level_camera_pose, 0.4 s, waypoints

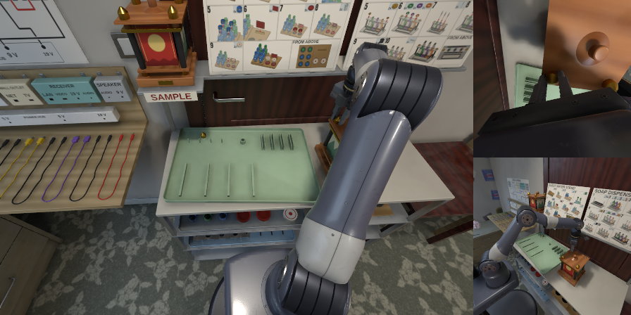R 372 497 576, 0 100 0, 51 0 -86, 24. Base. Camera 691, 0 78 62, 100 0 0
R593624394500600500551500414024 B500500500

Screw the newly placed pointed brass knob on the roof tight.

R593624394500600500479500402018
